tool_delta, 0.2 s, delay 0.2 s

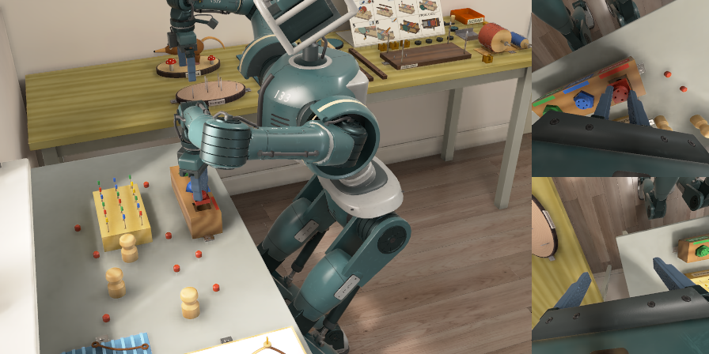R -245 731 1772, 0 100 0, 33 0 -95, 110. L -179 867 1330, 0 100 0, -30 0 -95, 27. Base. Camera 970, -1 53 85, 100 2 0

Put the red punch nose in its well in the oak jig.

L500501514500500500474 B500500500
